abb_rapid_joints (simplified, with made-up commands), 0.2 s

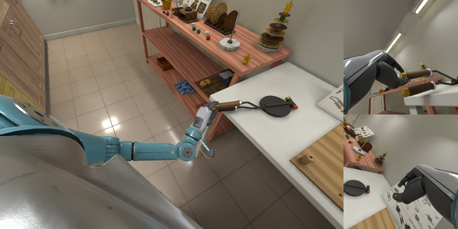R joints 51 24 -8 111 30 -80 8, 624 -241 290, 49 11 -87, 84 19 50, 12, tips 15 28 124, 15 67 126, 6 44 74. L joints 21 21 -52 87 -100 -61 137, 557 137 67, 97 -11 -23, -25 -29 -92, 8, tips 16 -31 124, 16 -64 125, 7 -45 63. Torso joints 274. Base. Head 38 52. Camera 140 46 521, 48 38 -79, 62 -79 0
T_ROB_R: MoveAbsJ [51.3,24.2,-7.7,111.2,30.3,-80.1,8.4], v10, fine, tool0;
T_ROB_R: g_MoveTo 12.2;
T_ROB_R: Set_thumb [14.9,28.1,124.1];
T_ROB_R: Set_index [15.0,67.1,126.0];
T_ROB_R: Set_middle [6.1,43.5,74.1];
T_ROB_L: MoveAbsJ [20.6,21.4,-51.8,87.2,-100.2,-60.9,137.4], v10, fine, tool0;
T_ROB_L: g_MoveTo 8.0;
T_ROB_L: Set_thumb [15.8,-31.5,123.6];
T_ROB_L: Set_index [16.0,-63.6,125.0];
T_ROB_L: Set_middle [6.8,-45.3,62.6];
Set_torso [273.6];
Set_base [0.0,0.0,0.0];
Set_head [38.0,52.4];

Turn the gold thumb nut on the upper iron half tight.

T_ROB_R: g_MoveTo 12.3;
T_ROB_R: Set_thumb [14.9,28.0,124.8];
T_ROB_R: Set_index [15.6,66.8,126.0];
T_ROB_R: Set_middle [6.0,43.9,74.0];
T_ROB_L: MoveAbsJ [15.9,19.4,-43.7,99.7,-77.6,-53.8,127.3], v300, fine, tool0;
T_ROB_L: g_MoveTo 11.5;
T_ROB_L: Set_thumb [15.8,-28.5,123.6];
T_ROB_L: Set_index [16.0,-65.6,125.0];
T_ROB_L: Set_middle [6.8,-45.4,62.6];
Set_base [0.1,-0.2,0.0];
Set_head [38.1,52.4];
